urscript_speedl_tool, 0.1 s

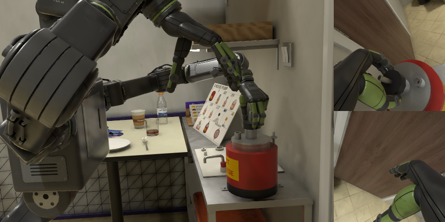R 61 77 624, 0 100 0, 100 0 -6, 96, tips 15 -12 123, 21 106 124, 4 106 125, -13 107 122, -28 104 102. L 264 268 1078, 0 100 -1, -31 1 95, 49, tips 15 -15 124, 24 -79 125, 6 -78 126, -10 -42 56, -22 -42 51. Base. Camera 501, -1 19 98, 100 6 0

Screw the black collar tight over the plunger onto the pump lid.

speedl(in_tool([0.003, 0.003, 0.000, 0.00, 0.00, 0.00]), a=5) # right
rq_move(0) # right
set_thumb([0.000, 0.000, 0.000]) # right
set_index([0.000, 0.000, 0.000]) # right
set_middle([0.000, 0.000, 0.000]) # right
set_ring([0.000, 0.000, 0.000]) # right
set_little([0.000, 0.000, 0.000]) # right
speedl(in_tool([-0.003, -0.001, 0.005, 0.00, 0.00, -1.21]), a=5) # left
rq_move(98) # left
set_thumb([0.000, 0.014, 0.001]) # left
set_index([0.001, -0.015, 0.000]) # left
set_middle([0.000, -0.016, 0.001]) # left
set_ring([0.005, 0.005, 0.024]) # left
set_little([-0.005, 0.011, 0.023]) # left
set_base([0.000, 0.000, 0.00])
